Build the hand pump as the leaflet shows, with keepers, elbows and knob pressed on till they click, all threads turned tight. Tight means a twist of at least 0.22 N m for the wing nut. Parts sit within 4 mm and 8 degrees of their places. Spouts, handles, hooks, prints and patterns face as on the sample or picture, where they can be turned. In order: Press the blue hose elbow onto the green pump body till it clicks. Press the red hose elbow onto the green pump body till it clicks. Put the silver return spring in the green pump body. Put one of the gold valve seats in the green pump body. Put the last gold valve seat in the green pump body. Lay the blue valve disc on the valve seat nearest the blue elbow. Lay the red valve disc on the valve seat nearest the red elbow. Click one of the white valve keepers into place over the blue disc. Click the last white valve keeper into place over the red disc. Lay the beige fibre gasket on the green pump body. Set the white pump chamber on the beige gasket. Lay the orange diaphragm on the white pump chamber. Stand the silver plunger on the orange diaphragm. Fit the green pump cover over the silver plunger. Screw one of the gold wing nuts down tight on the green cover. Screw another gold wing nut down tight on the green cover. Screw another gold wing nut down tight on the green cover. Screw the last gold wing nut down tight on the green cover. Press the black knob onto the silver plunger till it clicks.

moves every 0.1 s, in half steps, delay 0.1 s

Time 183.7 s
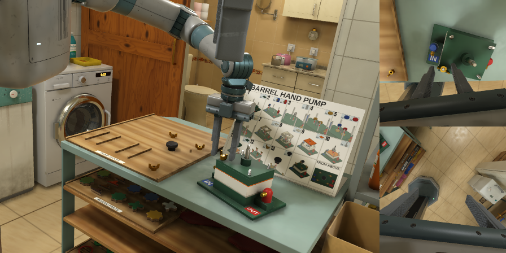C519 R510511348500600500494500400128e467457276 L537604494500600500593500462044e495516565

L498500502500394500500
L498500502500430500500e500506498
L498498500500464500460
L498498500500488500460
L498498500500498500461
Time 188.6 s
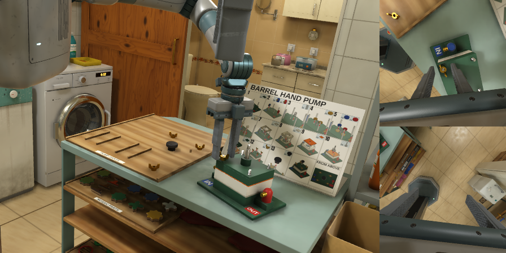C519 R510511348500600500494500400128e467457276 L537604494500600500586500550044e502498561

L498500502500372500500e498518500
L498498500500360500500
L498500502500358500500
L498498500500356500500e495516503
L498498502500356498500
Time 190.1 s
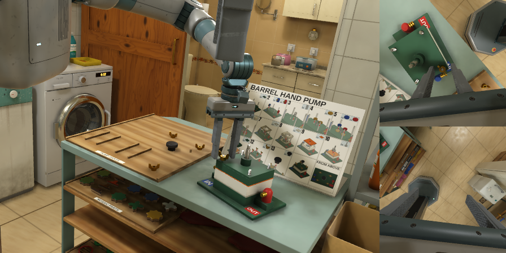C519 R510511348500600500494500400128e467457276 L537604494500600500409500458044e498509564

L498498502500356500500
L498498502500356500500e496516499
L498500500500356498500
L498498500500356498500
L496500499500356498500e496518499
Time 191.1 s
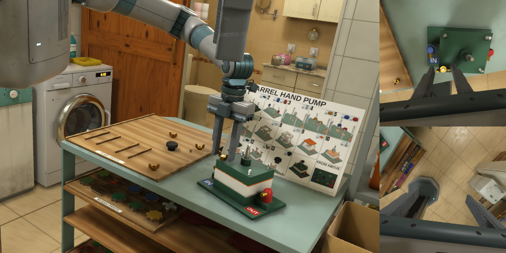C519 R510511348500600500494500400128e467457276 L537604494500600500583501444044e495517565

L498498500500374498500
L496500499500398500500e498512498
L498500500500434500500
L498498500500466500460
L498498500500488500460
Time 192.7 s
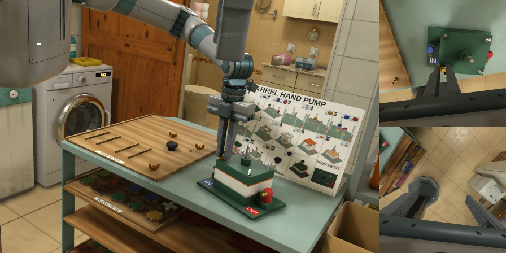C519 R510511348500600500494500400128e467457276 L537604494500600500572500431015e495516565

L494500501502646500500
L494500501502646500500
L494500501502646502500e512484494
L494500501502646502500
L494500501502646502500e513476495
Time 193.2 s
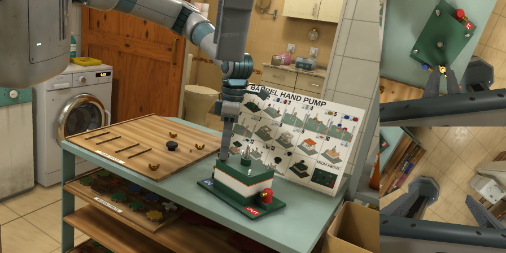C519 R510511348500600500494500400128e467457276 L537604494501600500475500403015e496513565

L496500501502646500500
L496500501502648500500
L496500501502648500500
L496500501502646500500e512484492
L496500501502644500500
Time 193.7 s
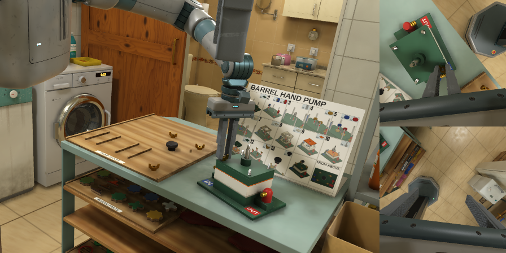C519 R510511348500600500494500400128e467457276 L537604494500600500403500475015e498509564

L496500501502644500500
L496500501502646500500e512482492
L496500501502644500500
L496500501502644500500
L496500501502644500500e512484490
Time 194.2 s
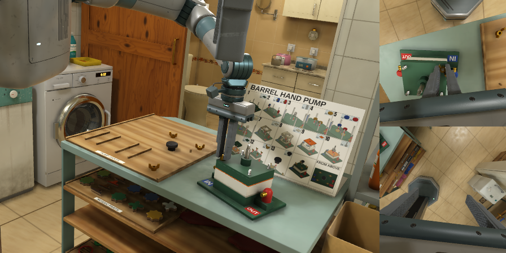C519 R510511348500600500494500400128e467457276 L537604494500600500431500573015e499505563

L496500501502644502500
L496500501502644502500
L496500501502644500500e515480487
L496500501502644500500
L496500501500634500500
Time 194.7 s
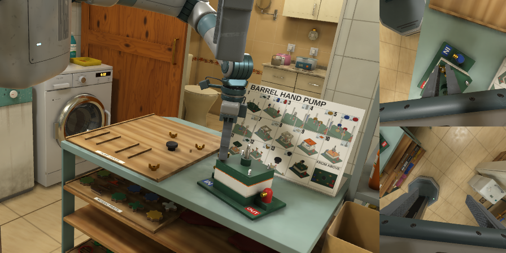C519 R510511348500600500494500400128e467457276 L537605494500600500529500596015e501502562

L496500501500612500500
L496500501500580500500
L496500499500544500500
hold
hold
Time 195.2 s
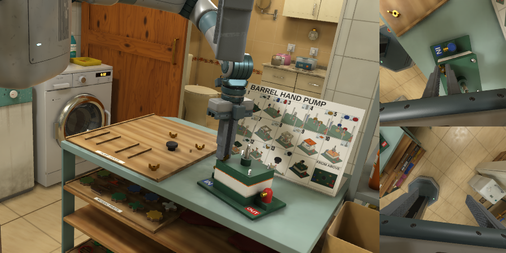C519 R510511348500600500494500400128e467457276 L537605494500600500587500550015e502499562

hold
L498498500500500500500
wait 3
L496498499500500500529
L496498499500492500500
L496498499500452500500
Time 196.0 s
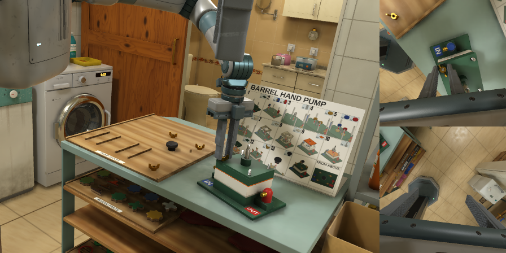C519 R510511348500600500494500400128e467457276 L537605494500600500588500548040e502499561

L498498502500408500500
L498498502500372500500
L498498500500360500500e498516500
L498500500500356500500
L498498500500356500500
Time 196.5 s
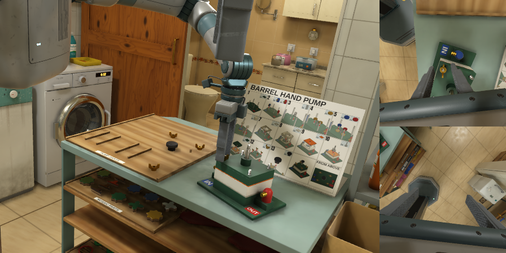C519 R510511348500600500494500400128e467457276 L537604494500600500533500594044e501502562

L498500502500356500500
L498498502500356500500e496518501
L498498502500356500500
L500498500500356498500
L498498500500356498500e498514500
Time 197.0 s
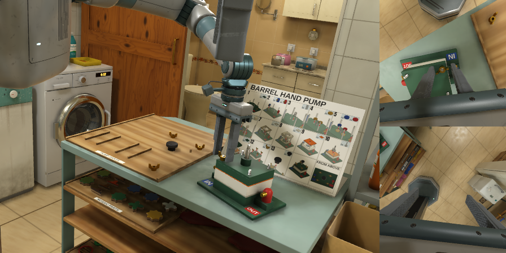C519 R510511348500600500494500400128e467457276 L537604494500600500434500575044e499505563

L498500500500356500500
L498498500500356500500
L498498500500356500500
L498498502500356500500e496514501
L498498502500356498500
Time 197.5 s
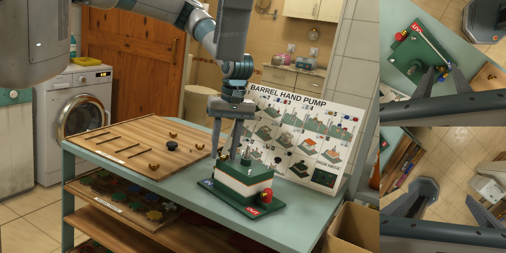C519 R510511348500600500494500400128e467457276 L537604494499600500402500479044e498509564

L498500502500356498500
L498498500500356498500
L498498500500356500500e496518499
L498498500500356500500
L498500502500356500500
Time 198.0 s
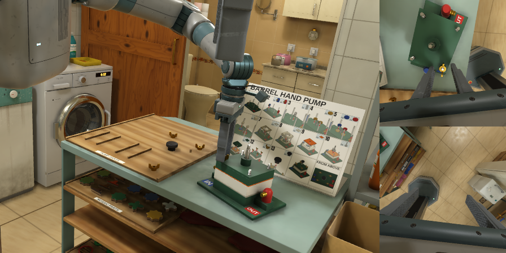C519 R510511348500600500494500400128e467457276 L537604494500600500471500404044e496513564

L498500502500356498500
L498498500500356498500e496516499
L498498500500356498500
L498498500500356500500
L498498500500356500500
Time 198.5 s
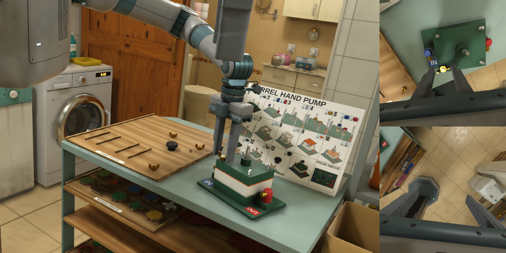C519 R510511348500600500494500400128e467457276 L537605494500600500569500428044e495516565

L498498500500358500500e497518497
L496500501500374500500
L498498500500396500500
L496500499500432500500
L498498500500464500460
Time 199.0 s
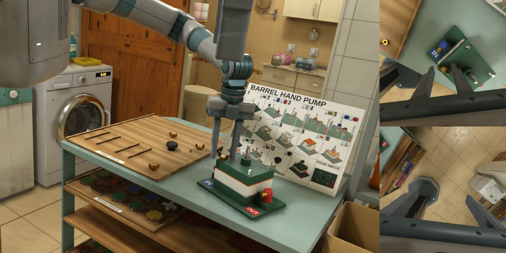C519 R510511348500600500494500400128e467457276 L537605494500600500599500512044e493520565

L498498500500488500460
L498498502500498500465
hold
L496498501500502500500
L496498501500534500500
L496500501500580500500e509488496
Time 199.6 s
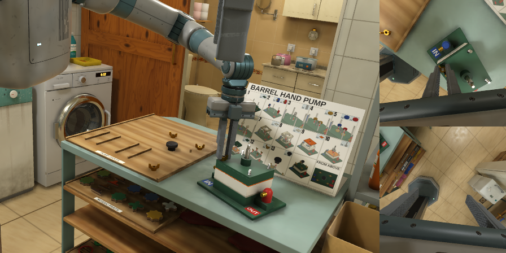C519 R510511348500600500494500400128e467457276 L537605494500600500598500522015e493521565

L496500501500620500500
L496500501500640500500
L496500501500644500500e511480496
L496500501500646500500
L496500501500646500500
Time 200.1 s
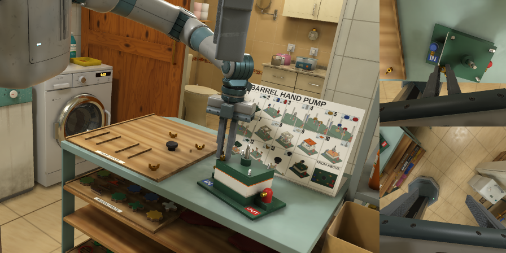C519 R510511348500600500494500400128e467457276 L537605494500600500585500448015e494518565

L496500501500646500500
L496500501500646500500e511480496
L496500501500646500500
L496500501500648500500
L496500501500646500500
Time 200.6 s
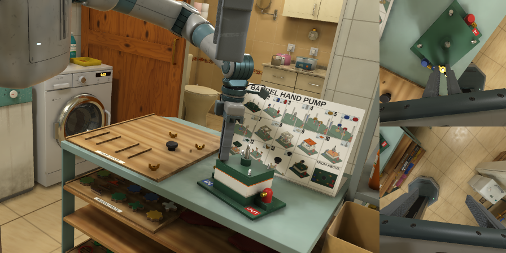C519 R510511348500600500494500400128e467457276 L537605494500600500496500400015e496514564

L496500501500638500500e512482494
L496500501500606500500
L496500501500576500500
L496500501500560500500
L496498501500564500500
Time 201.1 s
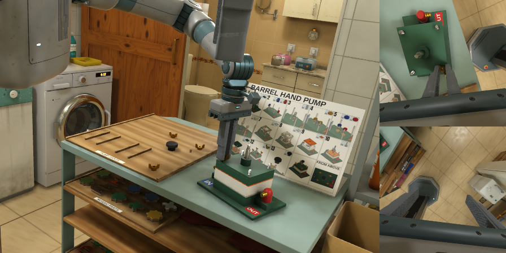C519 R510511348500600500494500400128e467457276 L537605494500600500421500439015e497510564

L496498501500570500500
L496498501500568500500
L496498501500550500500
hold
hold
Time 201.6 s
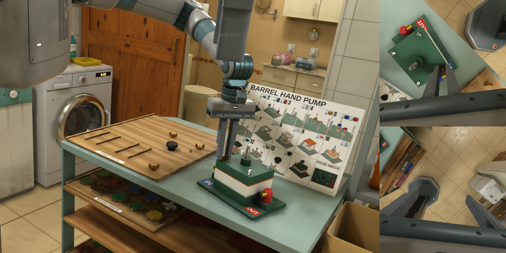C519 R510511348500600500494500400128e467457276 L537605494500600500403500477016e497509564

hold
L496498501502506500524
hold
hold
hold
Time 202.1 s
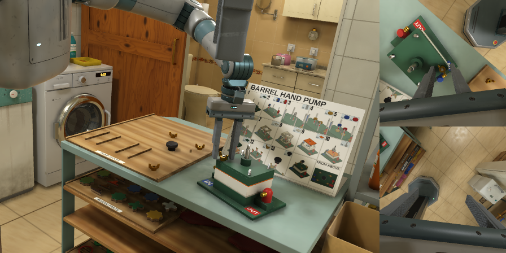C519 R510511348500600500494500400128e467457276 L537605494500600500402500482040e498509564

hold
L498490502
L497476503498500500492
L493458513498496500500
L485446529500488500500e475466527
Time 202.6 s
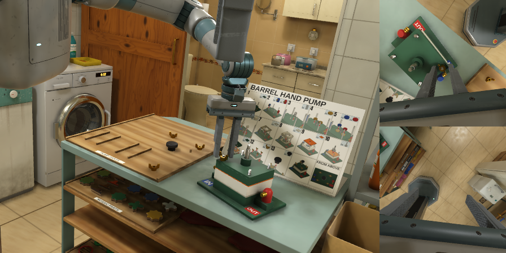C519 R510511348500600500494500400128e467457276 L537603494500600500401500483032e498509564

L475454556500478500500
L467476585500468500500
L455504607500460500500
L450520620500454500500
L449528626500452500500
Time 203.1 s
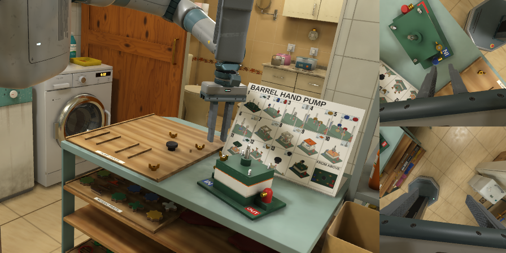C519 R510511348500600500494500400128e467457276 L531597509500600500407500463032e486504574

L449530628500452500500
L449528628502452500500
L449528628502452500500
L449528628502450500500
L449528628500450500500
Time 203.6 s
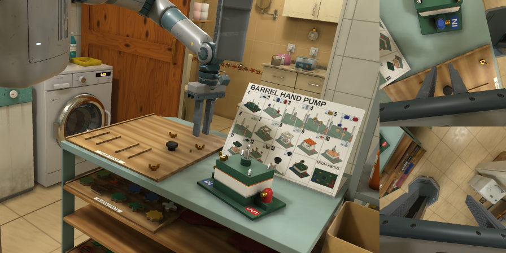C519 R510511348500600500494500400128e467457276 L521604536500600500426500433032e463503586

L449528626500450500500
L449528626500452498500
L449528626502452498500
L449528628502452500500
L449528626502452500500
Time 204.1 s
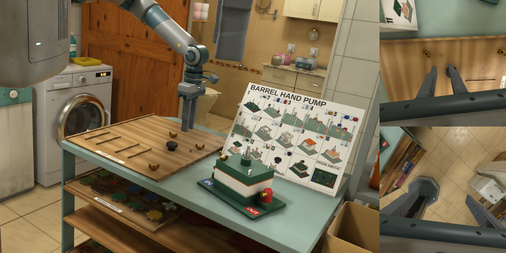C519 R510511348500600500494500400128e467457276 L510610564500600500455500411032e444499591

L449528626500452500500
L451526616500456498500
L458526603502460498500
L469526575502472500500
L480530545502482500500
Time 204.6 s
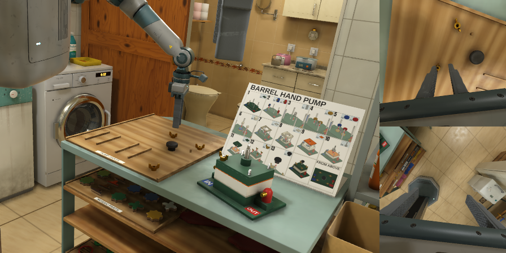C519 R510511348500600500494500400128e467457276 L501617589500600500486500401032e435496592

L490526518
hold
hold
hold
hold
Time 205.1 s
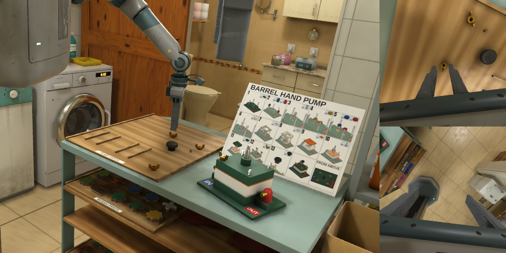C519 R510511348500600500494500400128e467457276 L499621593500600500491500400032e436497592

hold
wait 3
L499504494500498500500
L497516493
L497530493
L497540495
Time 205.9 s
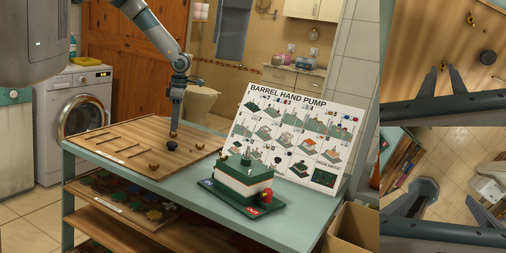C519 R510511348500600500494500400128e467457276 L499623592500600500492500400032e436497592

L497538497
L498530498
hold
L498504500500500498468
hold
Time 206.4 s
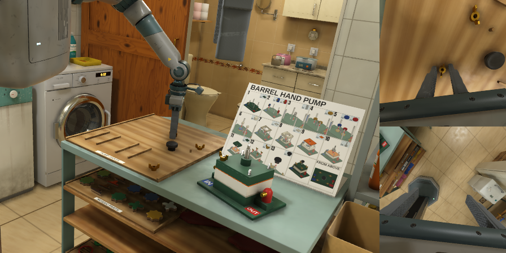C519 R510511348500600500494500400128e467457276 L499629592500600500492500400032e440500591

hold
L498498498
L498496498
L501484494
L507472487
L522462464
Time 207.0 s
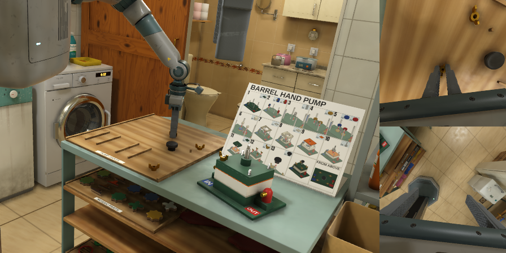C519 R510511348500600500494500400128e467457276 L500628592500600500492500400015e440500591

L538460439
L557458410
L572456391
L579456378500502502500
L582456375
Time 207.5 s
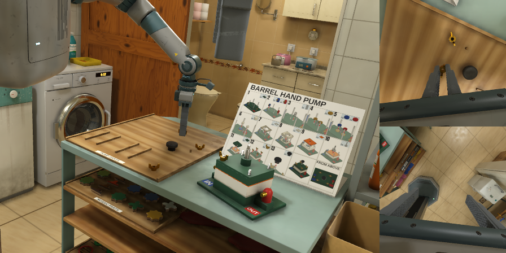C519 R510511348500600500494500400128e467457276 L510620576500600500492500400015e443500591

L582456375
L579456376e585520476
L581454377e595516470
L581454377500502500500
L581454377
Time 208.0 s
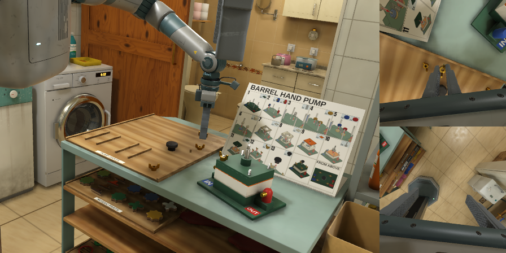C519 R510511348500600500494500400128e467457276 L527611550500600500491500400015e459504587

L582456375
L582456375498502498500
L579456376
L579454376
L579454376500502500500e609502424
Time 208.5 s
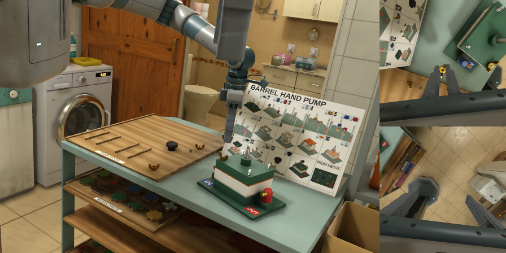C519 R510511348500600500494500400128e467457276 L545602524500600500490500401015e480508577

L581456377e612498414
L581456377e609494408
L578462382
L572472391500502498500
L557500412
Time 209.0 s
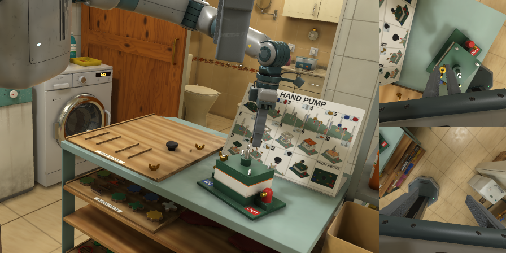C519 R510511348500600500494500400128e467457276 L562594498499600500489500401015e503508559

L539528435
L521544464
L510544484
L503528497
hold
